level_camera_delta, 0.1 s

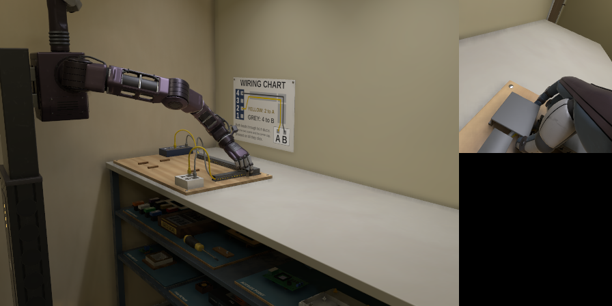R 63 405 1688, 28 94 21, 60 -1 -80, 34, tips 12 6 104, 12 67 105, 5 38 52, -9 36 47, -18 35 43. Base. Camera 1287, 0 20 98, 100 0 0

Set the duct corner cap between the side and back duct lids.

R500501500500500500504t500496500i500504500m500500500r500500500l500500500 B500500500
